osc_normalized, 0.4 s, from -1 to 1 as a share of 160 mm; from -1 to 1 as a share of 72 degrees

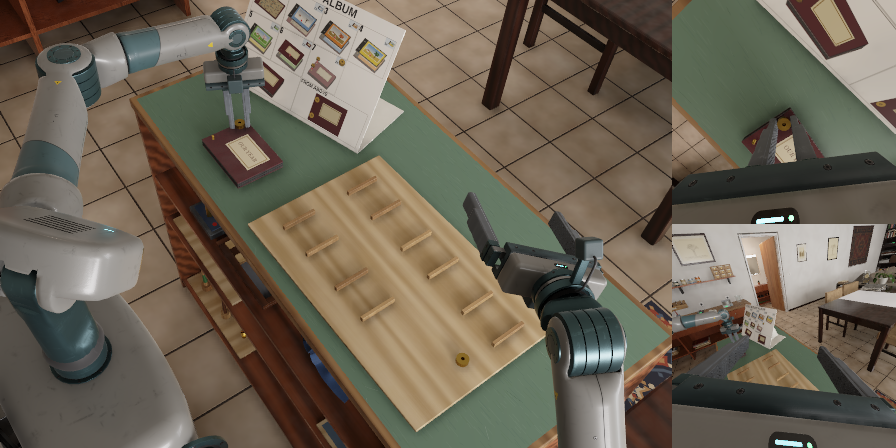R 643 -138 408, 52 80 -29, 76 -59 -28, 128. L 623 604 38, 0 0 -100, 88 -48 0, 24. Camera 43 -453 1159, 40 47 -78, 79 -62 3

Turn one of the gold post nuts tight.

[0.000, -0.001, 0.000, 0.000, 0.000, 0.000, -1.00, 0.002, -0.001, -0.001, 0.000, -0.002, -0.667, 0.67]
